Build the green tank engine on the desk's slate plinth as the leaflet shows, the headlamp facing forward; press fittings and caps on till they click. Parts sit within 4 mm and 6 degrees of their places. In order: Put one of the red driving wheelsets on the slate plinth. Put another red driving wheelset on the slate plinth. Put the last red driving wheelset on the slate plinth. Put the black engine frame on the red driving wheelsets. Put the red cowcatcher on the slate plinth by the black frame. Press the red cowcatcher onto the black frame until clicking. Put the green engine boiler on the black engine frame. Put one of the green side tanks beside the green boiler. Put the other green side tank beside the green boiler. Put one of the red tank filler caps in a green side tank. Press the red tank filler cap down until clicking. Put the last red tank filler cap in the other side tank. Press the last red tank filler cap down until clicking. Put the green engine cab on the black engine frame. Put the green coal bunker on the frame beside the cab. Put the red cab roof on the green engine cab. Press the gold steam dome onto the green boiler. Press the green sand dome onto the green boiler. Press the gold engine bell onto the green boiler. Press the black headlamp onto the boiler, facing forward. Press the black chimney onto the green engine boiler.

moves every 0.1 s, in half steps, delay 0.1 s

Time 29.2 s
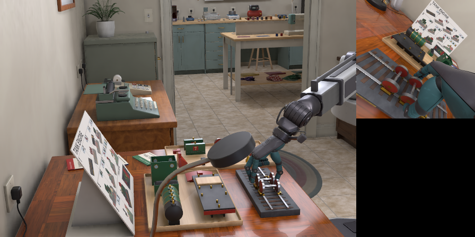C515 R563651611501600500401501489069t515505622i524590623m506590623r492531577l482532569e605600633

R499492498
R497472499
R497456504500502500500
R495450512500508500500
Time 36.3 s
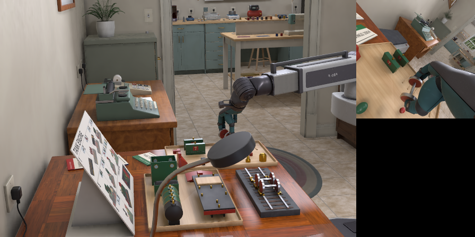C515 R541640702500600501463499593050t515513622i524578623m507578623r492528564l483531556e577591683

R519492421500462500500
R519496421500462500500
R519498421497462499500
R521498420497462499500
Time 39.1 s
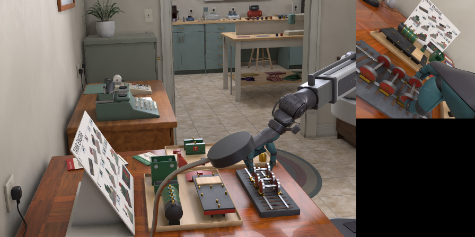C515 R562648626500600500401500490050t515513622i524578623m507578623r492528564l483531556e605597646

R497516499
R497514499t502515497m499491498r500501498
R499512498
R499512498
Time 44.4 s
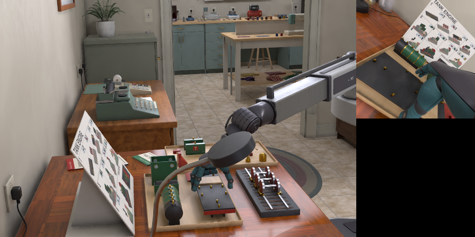C515 R519650595500600500401500490093t515490622i524603619m507605623r491531578l482532570e564600615

R499516498
R499512498
hold
hold
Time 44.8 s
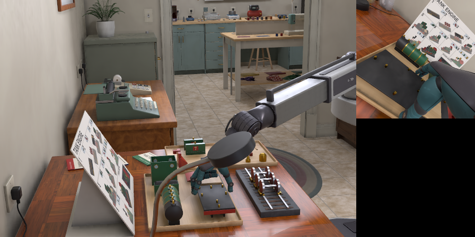C515 R519653595500600500401500490093t515490622i524603619m507605623r491531578l482532570e564603615

hold
Rt500504500i499497501m500497500
Rt500507500i499494502m500494500
Rt500510500i500491503m500491500
Rt500502500i500499500m499500500
R499506498502498499500t500514502i500494502m500495501r500499497l501500499
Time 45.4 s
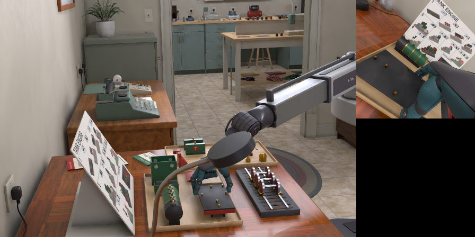C515 R519653595500600500401500490089t515496622i524600620m507599623r491531578l482532570e564603615

Rt501528501i499487503m500488501r501499496l501499496
Rt501536499i499482503m500483500l502499496
Rm500484500r500499496l502500496
R499498498t501537497i499481503m500482499r500499496l502500496
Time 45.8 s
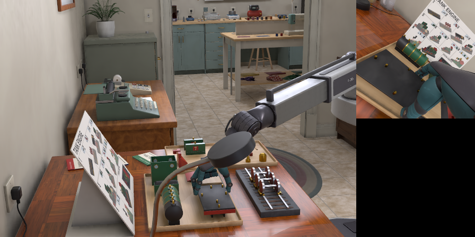C515 R519653595501600500401501489087t515497623i524599620m506598624r492530575l483531566e564603615

R499484498r500499496l501499496
R498472496r500499496l501499496
R499468498r500499496l500499496
R499474498
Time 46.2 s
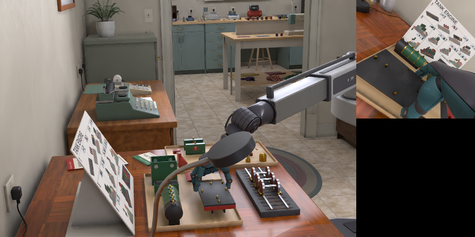C515 R519649595501600500401501489086t515497623i524599621m507598623r492529570l484531561e564600615

Rr500499496l500500498
R496498497
Rr500500496l500501498
R499500498
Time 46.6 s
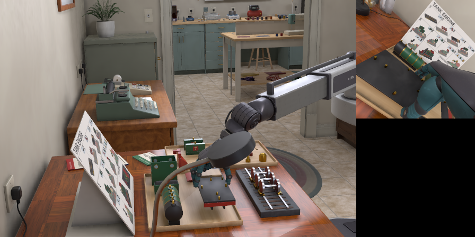C515 R519646595501600500401501489086t515497623i524599621m507598623r492528567l483530558e564597615

R507492501
R519478506r500501497
R539464516
R564454526500502500500
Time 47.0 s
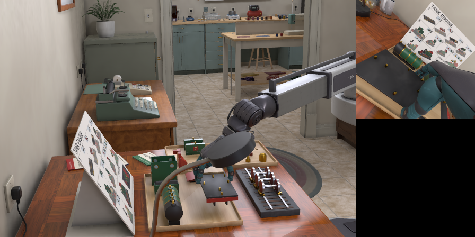C515 R521644596501600500401501489086t515497623i524599621m507598623r492529565l483531556e565595616

R581452533
R588454537
R593466538500500500500
R596482539
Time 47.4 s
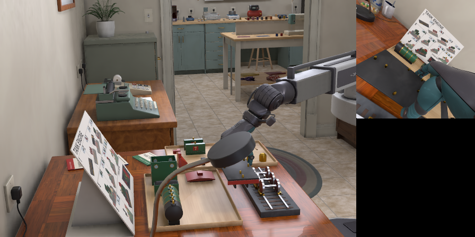C515 R540633604500600500401500490086t515497623i524599621m507598623r492529564l483531556e581586623

R593496538
R586506533
R564514526501502497500
R541522515
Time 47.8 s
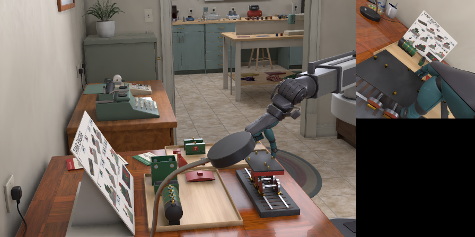C515 R559632612499600499401499490086t515497623i524599621m507598623r492529564l483531556e600584633

R521522507
hold
hold
hold
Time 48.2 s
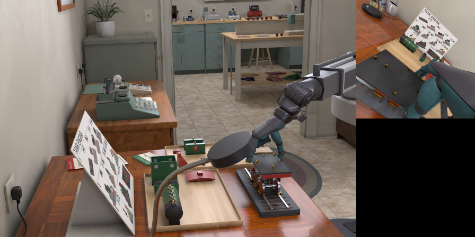C515 R563635614500600499400500491086t515497623i524599621m507598623r492529564l483531556e606586635

R499506498502498499500
R499508498
R499514498
R499518498
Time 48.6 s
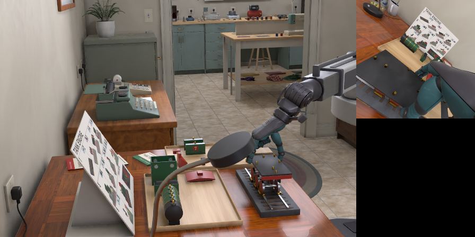C515 R564636614501600500401500490086t515497623i524599621m507598623r492529564l483531556e606587635

R499522498
R499524498
R499524498
R499522498
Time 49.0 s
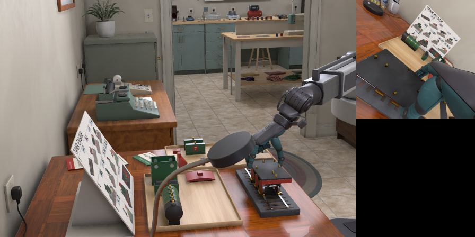C515 R564640614500600500401500490086t515497623i524599621m507598623r492529564l483531556e606590635

R499518498
R498516496
R498512496
R499510498
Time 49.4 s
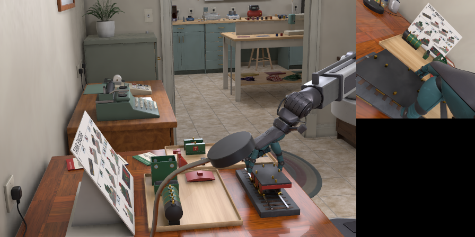C515 R564644614500600500401500490086t515497623i524599621m507598623r492529564l483531556e606594635

R499508498t503536497m499482500
R499506498
R499504498
hold
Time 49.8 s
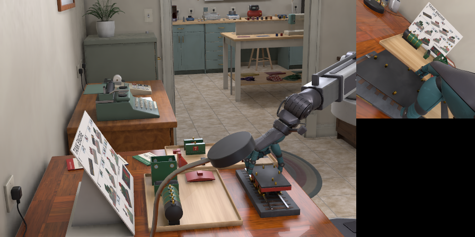C515 R564645614500600500401500490086t516497623i524599621m506598623r492529564l483531556e606595635

hold
R499506498t501519500i499491502m500491500r500500499
Rt499500500i500499500m500501500r500500501
Rt500499500i500501500r499500500
Rr500500499
Rt500500501m500501500r500500499
Rt500499500i500499500r500500501
Rt500498500i500499500m500502500r500500501
hold
Rt500499500
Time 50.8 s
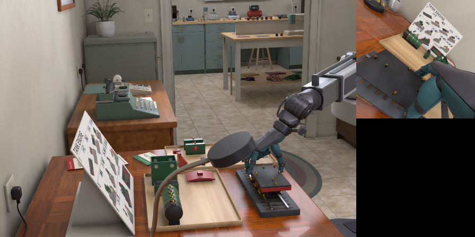C515 R564645614500600500401500490093t516493623i524601620m506602623r492529565l483531556e606595635

Rr500500499
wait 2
R499492498
R499472498
R499458498
R496454497t500499500i500502500m500502500r499501506l500500502
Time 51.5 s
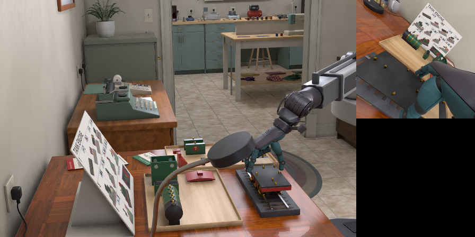C515 R564642614501600500401501490093t516493623i524601620m506602623r492529565l483531556e606592635

R497466499r499501507l499500507
Rt500498500r499501505l499500510
R499500498r500501507
Rr500501503
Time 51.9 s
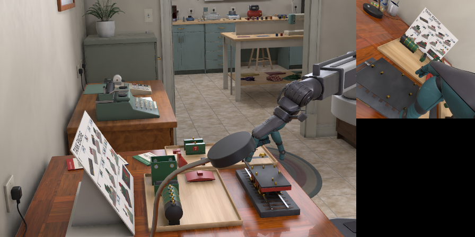C515 R564634614501600500401500490093t515492622i524602620m506604623r491530571l482531562e606586635

Rr500501503l500501502
R493504504500496500500t500499500i500501500m500501500r500501503l500501502
R482504513500488500500l500501502
R467504528500480500500l501501504
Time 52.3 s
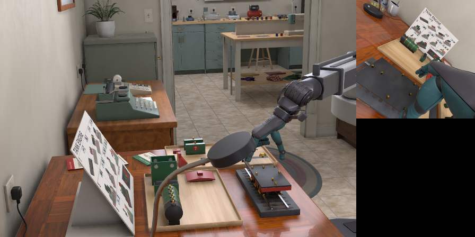C515 R563634614500600500401500489093t515490622i524603619m506604623r491531576l482532567e605586636

R454504538500472500500
R445504547500466500500l500500502
R443502551500464500500
R442502554500464500500
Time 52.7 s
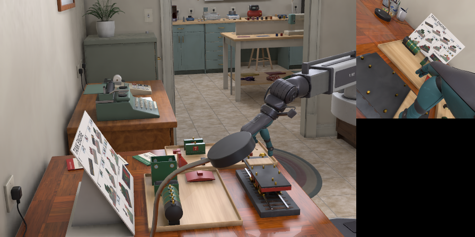C515 R555634622501600500405501469093t515490622i524603619m506605623r492532578l482532570e597586647

R442504554500464500500
R441504552500464500500
R441506552500464500500
R441508552501464502500
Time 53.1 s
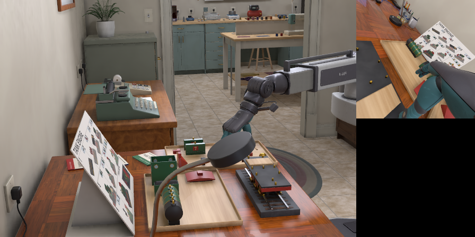C515 R544634633501600500415501448093t515490622i524603619m506605623r492532578l482532570e583586662

R441510552501464502500
R441512552500464500500
R442514554500462500500
R444514553500462500500
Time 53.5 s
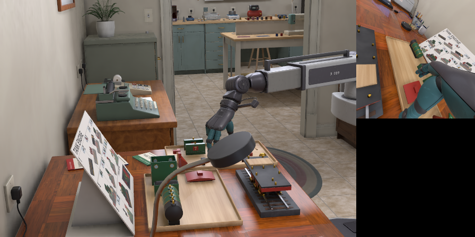C515 R530635646500600500434501425093t515490622i524603619m506605623r492532578l482532570e567587675

R441514552500464500500
R441514552500464500500
R441514552500464500500
R441512552500464500500
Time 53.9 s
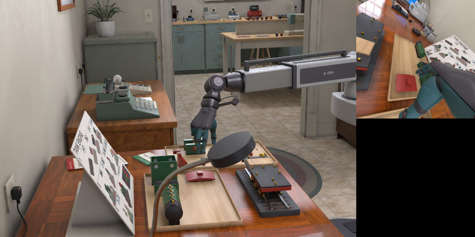C515 R518638658500600500457500409093t515490622i524603619m506605623r492532578l482532570e549588687

R441512552502464499500
R441514552502464499500
R441514552500464500500
R445512547500466500500
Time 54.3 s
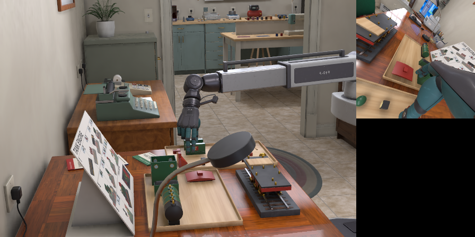C515 R506640669500600500484500401093t515490622i524603619m506605623r492532578l482532570e530590697

R450512543502470499500
R462514535502476499500
R471514523500482500500
R482510513500490500500
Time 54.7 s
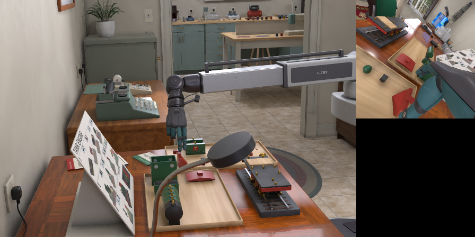C515 R496642679500600500506500400093t515490622i524603619m506605623r492532578l482532570e514592705

R491506504
hold
hold
hold
Ri499500500m500495500
